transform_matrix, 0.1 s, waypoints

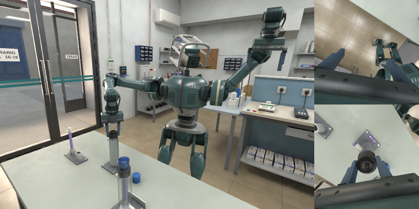R 481 -279 202, 0 0 -100, -70 72 0, 46. L 272 396 570, 0 0 -100, 0 -100 0, 110. Base. Camera 1137 246 593, -89 -37 -26, -39 92 2
right matrix: -0.715 -0.699 0.003 0.481 -0.699 0.715 -0.002 -0.279 -0.001 -0.003 -1.000 0.202; gripper: 0.046
left matrix: 1.000 0.002 0.002 0.272 0.002 -1.000 0.000 0.396 0.002 0.000 -1.000 0.570; gripper: 0.110
base: 0.000 0.000 0.000

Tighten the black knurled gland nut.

right matrix: -0.955 -0.297 0.001 0.482 -0.297 0.955 0.002 -0.278 -0.002 0.001 -1.000 0.202; gripper: 0.040
left matrix: 1.000 0.002 0.001 0.273 0.002 -1.000 0.000 0.396 0.001 0.000 -1.000 0.570
base: 0.000 0.001 0.000
